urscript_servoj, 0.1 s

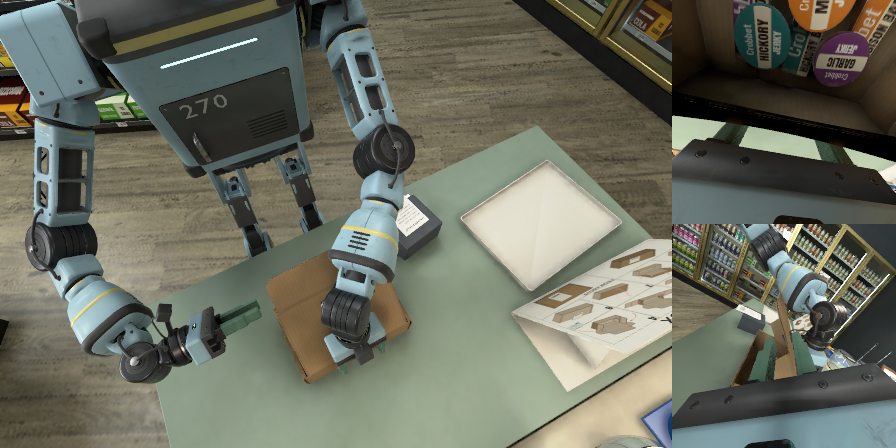R joints 50 33 -50 73 -38 70 41, 475 -93 999, -11 99 -1, 72 9 69, 24. L joints 72 4 -73 46 -132 72 50, 609 75 847, 25 3 -97, -12 99 0, 80. Torso joints 511. Base. Camera 730 31 1703, -46 11 -88, 35 93 -7
servoj([0.8734, 0.5829, -0.8688, 1.2715, -0.6697, 1.2136, 0.7203]) # right
rq_move(200) # right
servoj([1.2521, 0.0653, -1.2672, 0.8094, -2.2952, 1.2592, 0.8698]) # left
rq_move(69) # left
set_torso([0.511])
set_base([0.000, 0.000, 0.0000])

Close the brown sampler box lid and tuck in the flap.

servoj([0.8706, 0.5749, -0.8679, 1.2690, -0.6662, 1.2103, 0.7211]) # right
servoj([1.2506, 0.0666, -1.2689, 0.8127, -2.2989, 1.2563, 0.8735]) # left
set_base([0.000, 0.000, -0.0002])
